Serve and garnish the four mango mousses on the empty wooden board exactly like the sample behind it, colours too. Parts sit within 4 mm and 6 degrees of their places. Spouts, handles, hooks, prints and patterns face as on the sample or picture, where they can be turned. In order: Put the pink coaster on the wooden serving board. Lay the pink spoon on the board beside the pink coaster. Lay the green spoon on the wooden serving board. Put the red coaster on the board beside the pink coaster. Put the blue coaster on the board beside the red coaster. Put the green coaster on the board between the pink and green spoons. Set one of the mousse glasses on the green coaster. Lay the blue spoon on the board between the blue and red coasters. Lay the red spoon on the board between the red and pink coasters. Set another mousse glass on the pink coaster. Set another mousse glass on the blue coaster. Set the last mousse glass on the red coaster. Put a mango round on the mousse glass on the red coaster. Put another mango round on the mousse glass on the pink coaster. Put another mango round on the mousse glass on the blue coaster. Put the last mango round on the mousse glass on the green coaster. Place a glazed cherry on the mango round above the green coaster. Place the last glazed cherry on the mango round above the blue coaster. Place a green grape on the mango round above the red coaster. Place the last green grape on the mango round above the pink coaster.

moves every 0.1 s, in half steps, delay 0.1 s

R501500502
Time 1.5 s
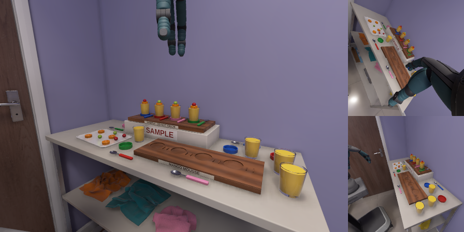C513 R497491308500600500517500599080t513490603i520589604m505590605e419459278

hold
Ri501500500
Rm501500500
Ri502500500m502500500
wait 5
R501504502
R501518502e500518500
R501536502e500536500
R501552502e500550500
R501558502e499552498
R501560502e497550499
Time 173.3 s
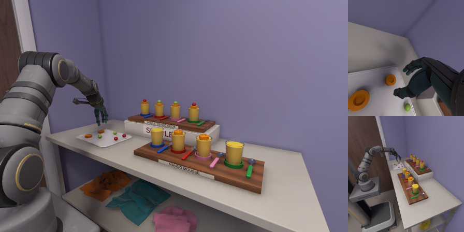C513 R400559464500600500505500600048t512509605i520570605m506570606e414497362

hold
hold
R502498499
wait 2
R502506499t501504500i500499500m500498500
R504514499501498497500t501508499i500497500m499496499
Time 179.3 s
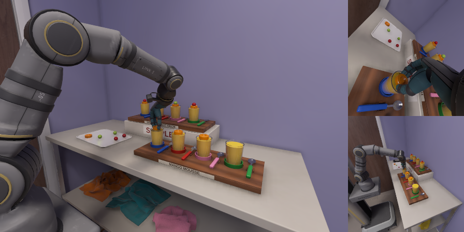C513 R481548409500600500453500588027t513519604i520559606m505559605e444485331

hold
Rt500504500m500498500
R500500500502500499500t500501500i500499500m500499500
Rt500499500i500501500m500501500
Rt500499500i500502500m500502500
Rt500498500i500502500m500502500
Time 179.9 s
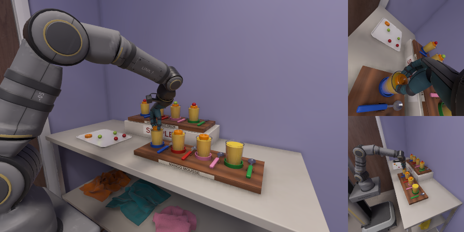C513 R481548409500600501453500589029t513518604i520559606m505560605e444485331

R500498500t500497500i500503500m500503500
R496484501t500493500i500508500m500506500
R487472507t500488500i500513500m500508500
R462462518t500491500i500510499m500507500
R432462528500502500500t500495500i500504500
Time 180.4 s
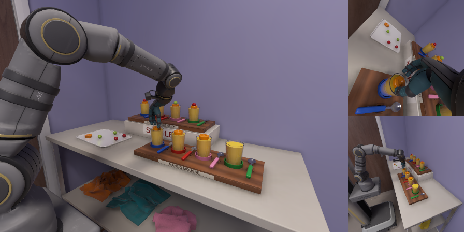C513 R480545410500600501453500588045t513511604i520569606m505567605e443484331

R405476538500506500500t500499500
R393492544500508500500i500499500
R388508548501508502500t500501500i500499500
R388518548501510502500
R387522546500510500500
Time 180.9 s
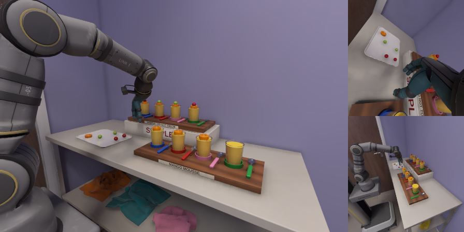C513 R458542419500600500458500591049t513508604i520570605m505570605e434481330

R389524546500510500500
R390522548500510500500
R390524548501512502500
R387524546501512502500
R387524546502510499500
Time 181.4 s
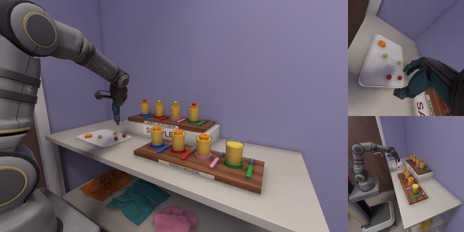C513 R433548429500600500466500594049t513509604i520570605m505570605e429480332

R389524546502510499500
R390526548500510500500
R389528546501510502500
R391530547501510502500
R396536543501510502500
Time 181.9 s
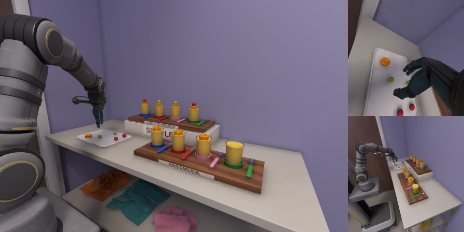C513 R407554440500600500473500596049t513509604i520570605m505570605e426483340

R408542539
R432542528502504499500
R459538517502502499500
R484524508
R496510501
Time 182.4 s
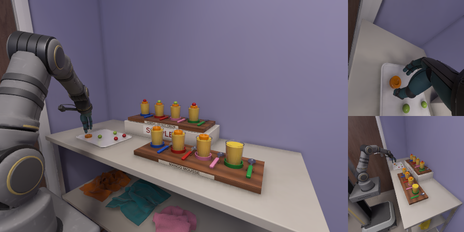C513 R390563447500600500477500597049t513509604i520570605m505570605e420488351

hold
hold
hold
R504506501t500502500i500498500m500498500
R504514501498502501500t500505500
R504522501t500502500
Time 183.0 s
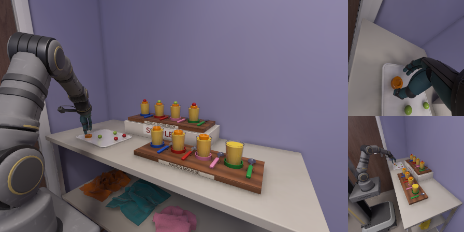C513 R390564447500600501477500597048t513509604i520570605m505570605e419488352

R503526501t500504500i500498500m500498500
R503522501t500499500i500499500m500499500
R502516499m500501500
R502508499m500501500
hold
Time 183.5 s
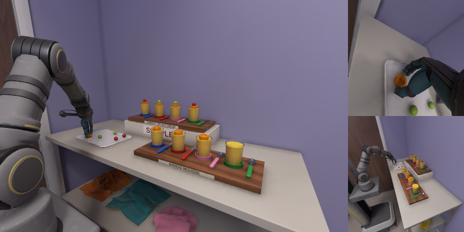C513 R390569447500600500478500597043t513512604i520568605m505568605e419490354

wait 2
Rt500505500i500495500m500495500
R502500499503500501500
Rt500505500i500495500m500495500
Rt500504500i500495500m500495500
R502498499t500504500i500494500m500495500
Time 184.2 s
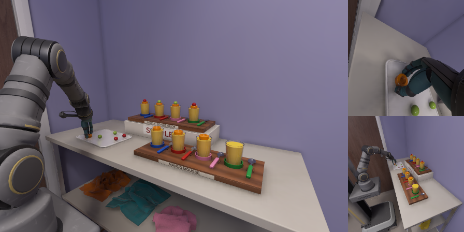C513 R390570447500600501478499597036t513515604i520563606m505564605e419490354

Rt500504500i500494500m500495500
R502496499t500504500i500494500m500495500
R504490499t500501500i500498500m500499500
R506468498t500505499i500497499m500499499
R513444493t501507499m500499499
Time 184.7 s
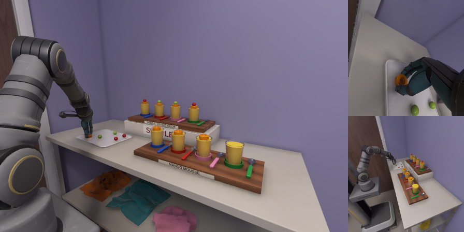C513 R390569447500600501478499597029t513517605i520558606m505558606e419490353

R531418485500502500500t501509499i500496499m500497499
R554406472498504501500
R579412459498508501500t501507499m500496499
R597428451500512500500i499495499
R608450445500514500500
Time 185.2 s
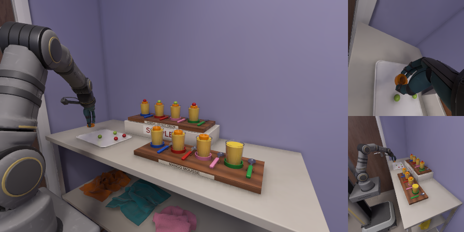C513 R399553443500600500480500598026t513519605i521558606m505558605e422484344

R615466442500514500500
R619480441498516501500
R621486440498516501500
R621488440499518498500
R620488438499518498500
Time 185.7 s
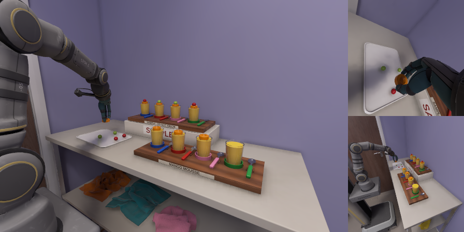C513 R424545430499600501492499600026t513519605i520557606m506558605e423479328

R620488438499520498500
R620488438498520501500
R621488440498520501500
R621490440498520501500
R621488440500520500500
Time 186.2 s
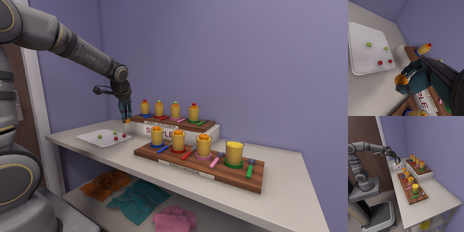C513 R451542417499600500507500600026t513519605i520557606m506558605e421478320

R621488440500522500500
R621488440500522500500
R621490440499522498500
R618490439499520498500
R618488439497520499500
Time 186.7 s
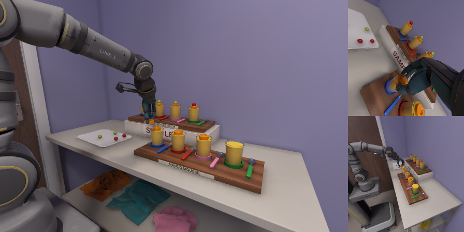C513 R478540403499600501523499597026t513519605i520557606m506558605e423478320

R619488441498520501500
R621488440500520500500
R621490440500518500500m500498500
R620490438499518498500
R619490441499518498500
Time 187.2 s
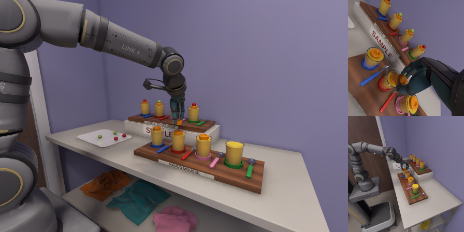C513 R504537389499600501537500593026t513519605i520557606m506558605e431479324

R619490441500518500500
R619494441500516500500
R618502439500514500500
R613520443499512498500
R601536449499510498500
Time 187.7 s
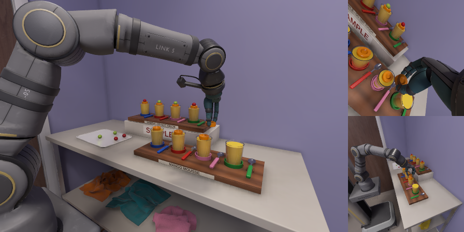C513 R531536376499600500549500587026t513519605i520557606m506558605e447485329

R572546464
R541544479500504500500
R518530491
hold
hold
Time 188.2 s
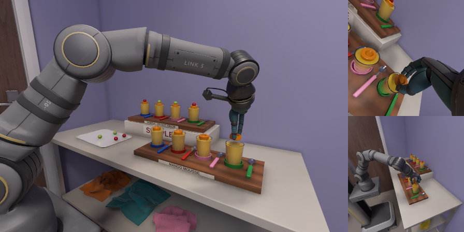C513 R546544368499600500553500585026t513519605i520557606m506558605e459492330

hold
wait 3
R499500503
hold
hold
hold
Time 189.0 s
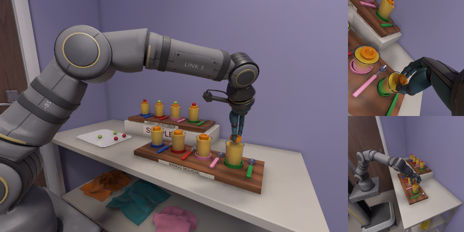C513 R546545368499600500553500585026t513519605i520557606m506558605e459492330

R499504503501500497500
R499508504
R499514504
R499516503
R501514502
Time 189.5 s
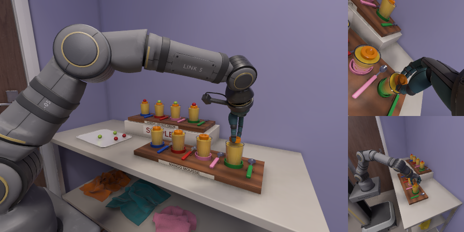C513 R546546369500600501553499585026t513519605i520557606m506558605e458492330

R500510500
hold
hold
hold
R501500502498500501500t501505499i499497499
Rt500502500i500499500m500499500
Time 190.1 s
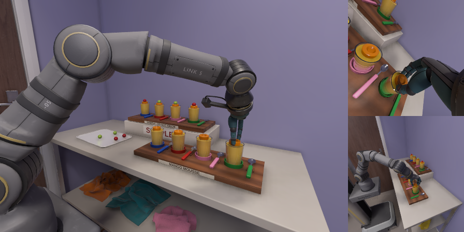C513 R546548369500600501553499585026t513519605i520557606m506558605e458492330

Rt500499500i500501500m500501500
Rt500499500i500501500m500502500
Rt500498500i500502500m500502500
R500496500t500498500i500503500m500503500
R498482501t500494500i500507500m500506500
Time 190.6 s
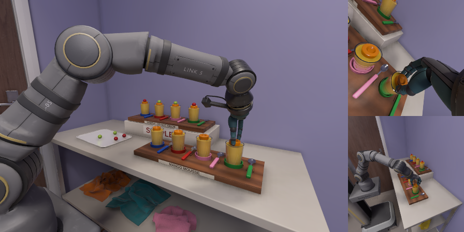C513 R546548369500600500553500585030t513517605i520559606m506560606e459492330

R491462505t500489500i500512500m500509500
R471442521500496500500t500493500i500508500
R446432538500490500500t500497500
R421444558500482500500
R403462568500476500500
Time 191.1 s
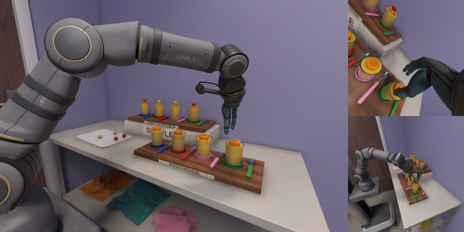C513 R540538373500600500550500587048t513509605i520569606m506569606e455490330

R394486573498470501500
R391500575498466501500
R393510574500462500500
R393512576501460502500
R393514576501458502500
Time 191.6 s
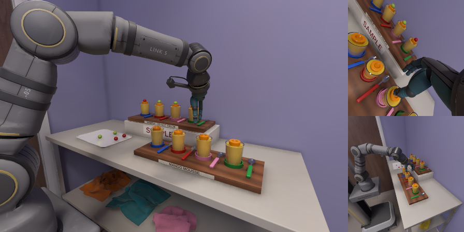C513 R516536390501600500527500596047t513509605i520569606m506569606e443483329

R393514576501458502500
R393514574500456500500
R393514574500456500500
R393516576501456502500
R393516576501456502500
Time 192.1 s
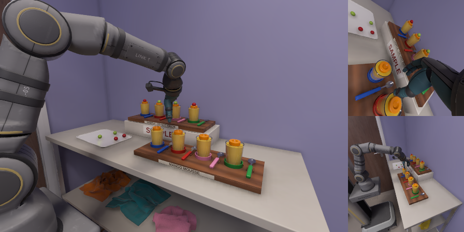C513 R492539407501600500494500600047t513509605i520569606m506569606e437482330

R393514576499456503500
R393514574500456500500
R393514574500456500500
R393516574500458500500
R393516576501460502500
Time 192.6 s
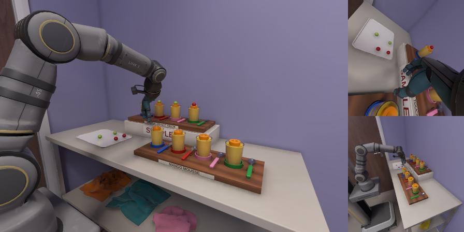C513 R467543424501600499460501592047t513509605i520569606m506569606e437483336

R394522573501464502500
R396532573501466502500
R401544569500468500500
R413562560500474500500
R432576547502482499500
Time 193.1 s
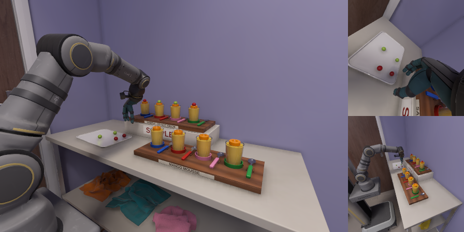C513 R444550440500600499437501577047t513509605i520569606m506569606e438489348

R456574531503490501500
R478560516
R493534505
R500516500500500500500
hold
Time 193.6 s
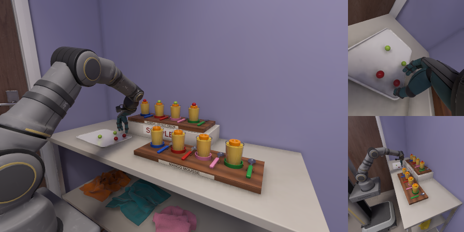C513 R436563446500600500432500573047t513509605i520569606m506569606e439495355

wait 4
R502498499
hold
hold
R501498497t500506500i500495500m500495500
hold
Ri500495500m500495500
Rt500505500i500494500m500494500
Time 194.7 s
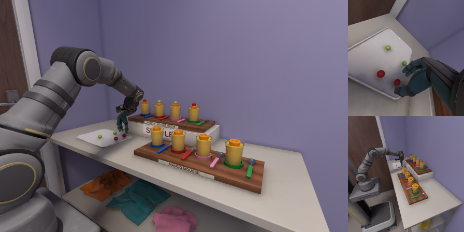C513 R436563445500600499432501573039t513514605i520565606m506565606e439494355

Rt500503499i500498499m500498499
R502500499t501512497i499493498m500494498
R502506499t500501500i500499500m500499500
R503516501t500507499i499495500m500495499
R503524501t499497501i500501501m500501501
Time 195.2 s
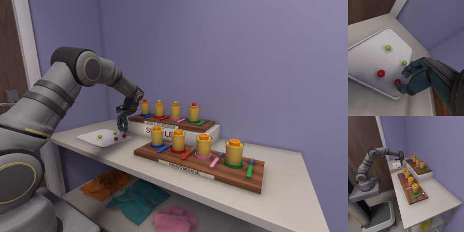C513 R436564445500600499432501573026t513521604i520559605m506560605e439495355

R502528499
R502524499m500502501
R502516499
R502508499t500499500
hold
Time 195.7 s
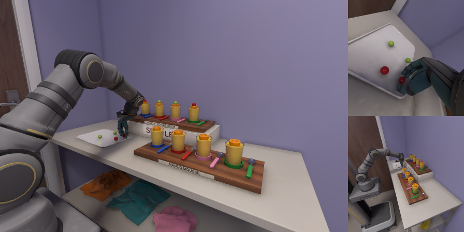C513 R436569445500600499432501573028t512519604i520560605m506560605e440496357

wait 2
R502498499503500501500t500503500i500497500m500497500
Rt500505500i500495500m500495500
Ri500495500m500494500
Rt500504500i500495500m500494500
Rt500503500i500495500m500494500
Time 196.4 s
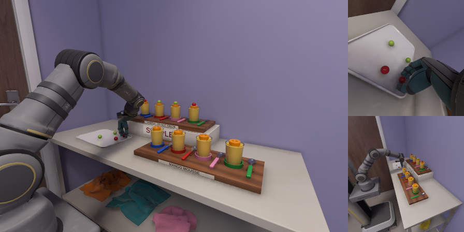C513 R436569445500600501432499573021t512523604i520556605m506556606e440496356

Rt500503500i500495500m500494500
R500498500t500503500i500494500m500494500
R502492499t500499500i500494500m500499500
R503472497t500503499i500498499m500498498
R510448492t501508498i500498499m499497498
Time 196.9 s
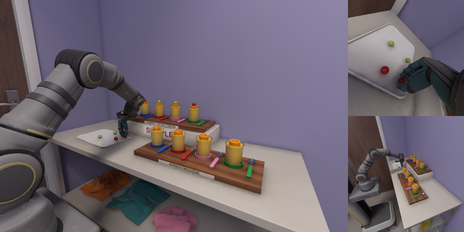C513 R436569445500600500432499573013t512524605i520550606m506550606e440496356

R526420482500504500500t501507499i500500499
R544406469500508500500
R567410455500516500500i499498499m500497499
R584424443500524500500i499497499
R596444434500530500500
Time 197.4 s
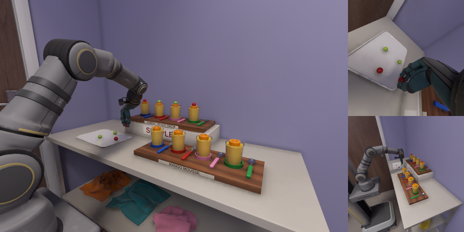C513 R443553441500600501435499576012t513525605i520550606m505550605e439490349

R602458428498534501500
R606472427498536501500
R606478427498538501500t500506498
R607482426500538500500
R607484426500540500500
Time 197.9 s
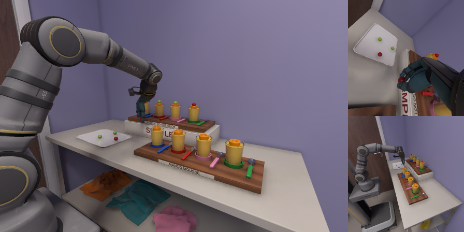C513 R466543425500600501457499590012t513525605i520550605m505549605e438484337

R607484426500542500500
R607484426500544500500
R607484426498544501500
R607484426498544501500
R607484426500544500500
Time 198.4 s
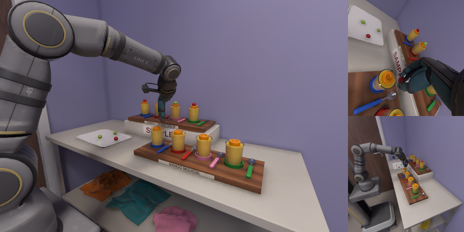C513 R490540408500600501489499599011t513526604i520550605m505549605e438482331

R607484426500544500500
R607482426500542500500
R606484427498540501500
R607484426499538498500
R607486426499538498500
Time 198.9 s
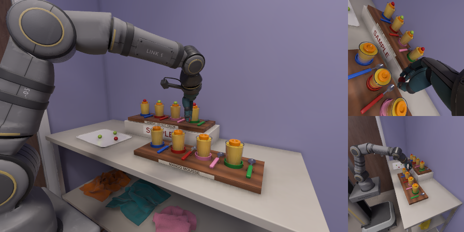C513 R514536392499600501522499598011t513526604i520550605m505549605e442483329

R607490426499536498500
R606498427500532500500i499496499
R601514430500528500500t500506499
R591530438500522500500e553534507
R565540456499514498500
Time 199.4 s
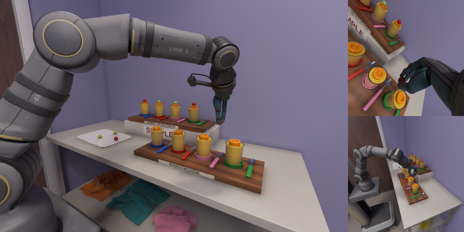C513 R537535375499600501547500588011t513525604i520550605m505549605e453488329

R536542477
R516530490499502498500
Rt500505498i500498499
hold
hold
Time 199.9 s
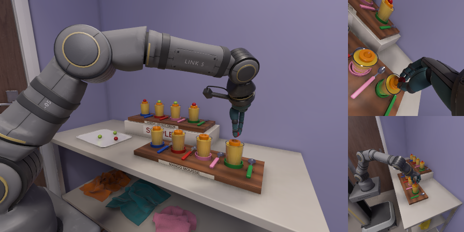C513 R547542369500600501553500585011t512525605i520550605m505549605e459492330

hold
hold
hold
R499500503
hold
Rt501505499i499497499
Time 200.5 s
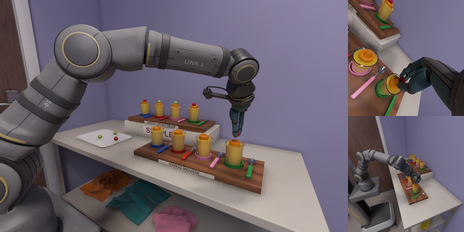C513 R546542369500600500553500585011t512525604i520550605m505549605e459492330

hold
Rt501506499
hold
hold
R498504501
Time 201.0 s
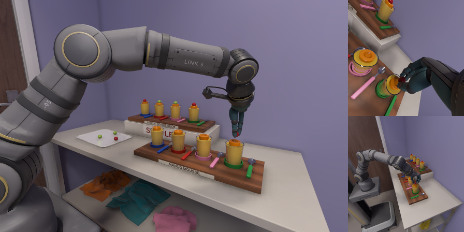C513 R546542369500600500553500585011t513525604i520550605m505549605e459492330

R498510501500502500500
R498516501
R500518500
R500514500
R500510500
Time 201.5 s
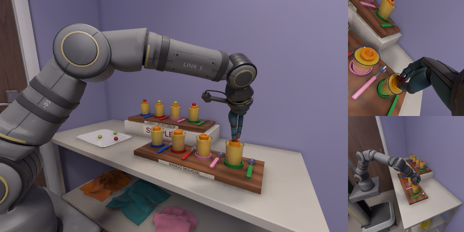C513 R546545369500600500553500585011t513525604i520550605m505549605e458492330

R500506500
hold
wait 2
R501500502498500501500t500503500i500498500m500499500
Rt499500500i500499500m500499500
Rt500499500i500501500m500501500
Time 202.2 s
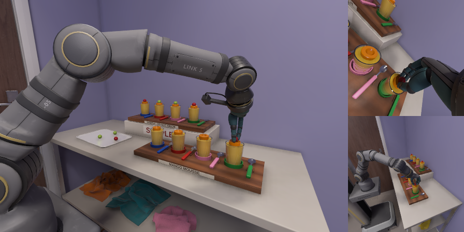C513 R546546369500600500553500585012t512525604i520550605m505549605e458492330

Rt500498500i500502500m500502500
Rt500498500i500503500m500503500
R500498500t500497500i500503500m500503500
R498488501t500492500i500510500m500511500
R493476505t501494500
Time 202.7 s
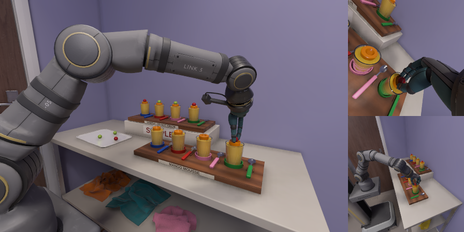C513 R546546369500600500553500585017t512522605i520553605m505552605e458492330

R470462517500496500500
R444452533500490500500
R416458549500482500500
R397472558500476500500
R389490563501470502500
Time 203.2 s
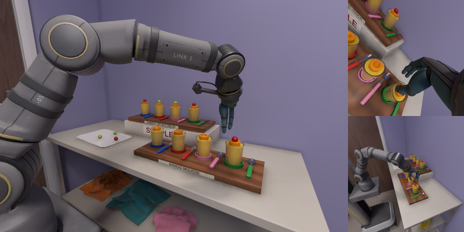C513 R538538374500600500549500587032t513517605i520562605m505562605e452488330

R385500566501464502500
R387508565501462502500
R385510566500460500500
R385510564498460501500
R385510564498458501500
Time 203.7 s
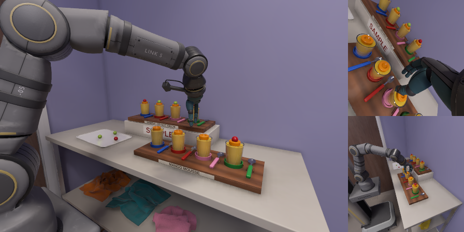C513 R512538388500600500524500597033t513516605i520562605m505562605e439482328

R387510563499456503500
R387512563501454502500
R387510563501454502500
R387510565501456502500
R387510565501456502500
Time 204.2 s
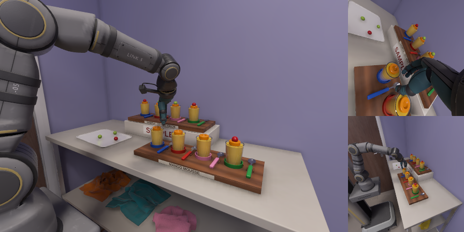C513 R486541403500600499490501600033t513516605i520562605m505562605e433480327

R387512565501456502500
R387512563501458502500
R387510563501460502500
R387512563500460500500
R387518563500462500500
